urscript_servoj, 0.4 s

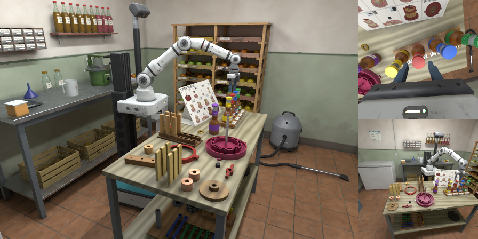R joints -12 44 68 1 69 33, 703 141 245, -2 1 -100, 37 93 1, 52. Torso joints 518. Base. Camera 902 -1566 647, -32 88 -35, 94 34 0
servoj([-0.2106, 0.7620, 1.1929, 0.0167, 1.1989, 0.5801])
rq_move(134)
set_torso([0.518])
set_base([0.000, 0.000, 0.0000])

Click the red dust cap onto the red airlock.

servoj([-0.2104, 0.6029, 1.3130, 0.0165, 1.2394, 0.5807])
rq_move(69)
set_base([0.000, 0.000, 0.0002])
